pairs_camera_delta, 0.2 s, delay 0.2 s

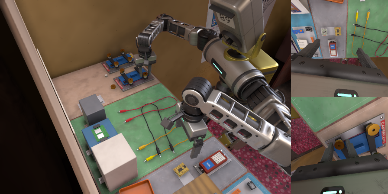R -2 -129 1158, 1 70 71, -95 22 -21, 36. L 130 134 677, 1 70 71, -28 -68 67, 110. Base. Camera 794, -1 -70 -71

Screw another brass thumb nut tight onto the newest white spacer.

R: position x=+0 y=+0 z=+0 rotation rx=+0.1 ry=-37.0 rz=-37.6 | L: position x=+0 y=+0 z=+0 | base forward=+0 left=+0 turn_left=+0.0
